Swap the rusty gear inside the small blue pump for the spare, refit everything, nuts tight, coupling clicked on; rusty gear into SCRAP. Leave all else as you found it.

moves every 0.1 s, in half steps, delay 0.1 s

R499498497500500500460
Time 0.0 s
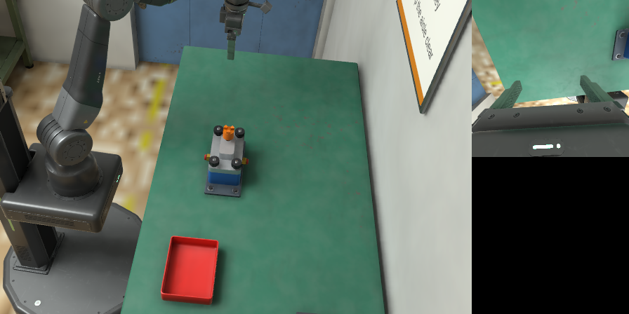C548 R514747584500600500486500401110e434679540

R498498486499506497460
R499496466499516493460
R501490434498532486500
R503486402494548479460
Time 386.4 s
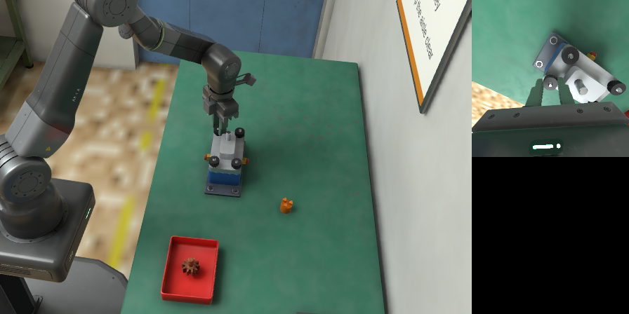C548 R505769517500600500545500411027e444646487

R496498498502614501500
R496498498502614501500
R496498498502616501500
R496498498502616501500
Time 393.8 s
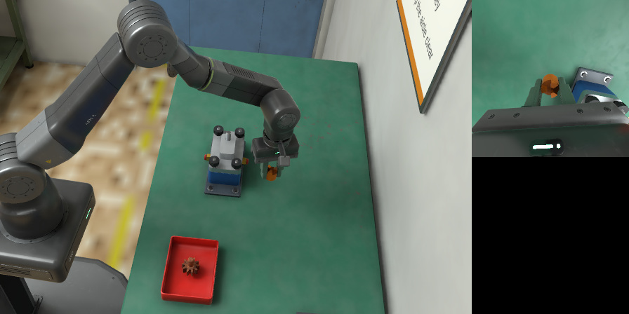C548 R538769481501600500403501475029e466656470

R417438575501476503500
R416448577502476501500
R421454571500478500500
R430462562500480500500
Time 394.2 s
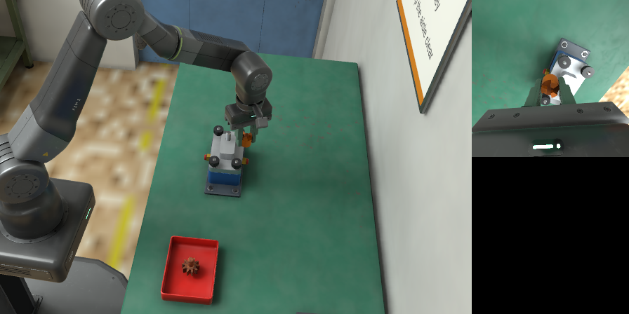C548 R521756498501600500409501459029e450644475

R450484543501486503500
R470506525502492501500
R486524511
R495528502
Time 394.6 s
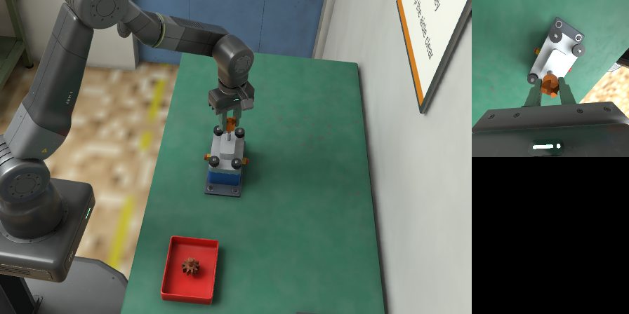C548 R512755506500600500413500450029e442641478

R499518497500500500500
hold
hold
R498498499
R498504499
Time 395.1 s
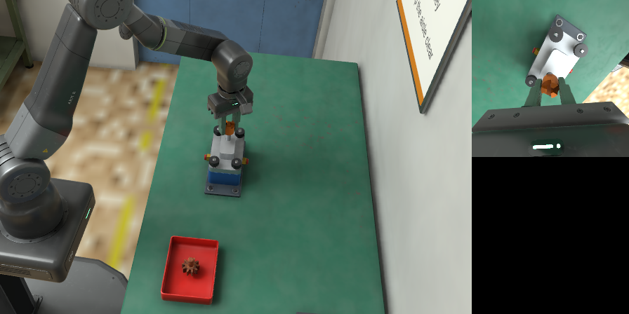C548 R512758506500600500413500450029e444642479

R498508499
R498510499
R498508499
R498508499
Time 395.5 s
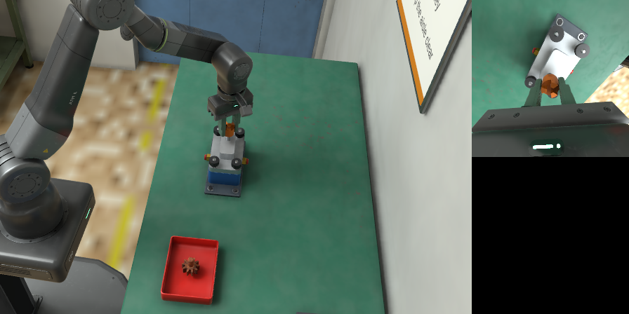C548 R512760507500600500413500450029e444643480

R496512498
R496516498
R497520496
R498522499
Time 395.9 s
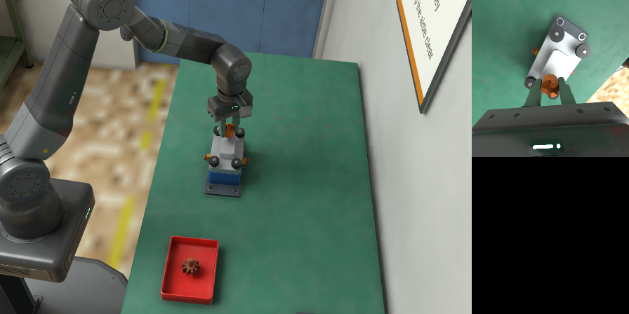C548 R512761507501600500413501450029e445643480

R496518498
R496520498
R496522498
R496524498
R496526498
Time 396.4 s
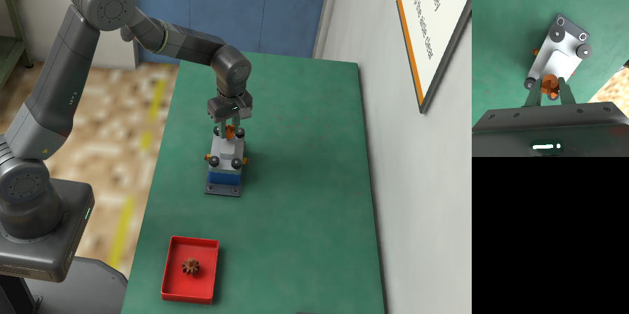C548 R512762507501600500413501450029e445643481

hold
R496528498
R496530498
R496532498
R496534498
R498532499
R496528498
